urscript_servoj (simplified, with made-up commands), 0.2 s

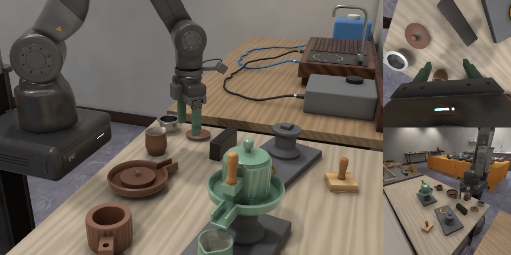R joints -30 36 113 -1 30 -13, 400 121 881, 1 0 -100, 69 -73 1, 80. Torso joints 482. Base. Camera 740 -809 1310, -31 86 -40, 94 34 1
servoj([-0.5251, 0.6295, 1.9800, -0.0095, 0.5277, -0.2218])
rq_move(70)
set_torso([0.482])
set_base([0.000, 0.000, 0.0000])

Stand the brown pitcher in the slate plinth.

servoj([-0.5289, 0.5167, 1.9965, -0.0071, 0.6240, -0.4472])
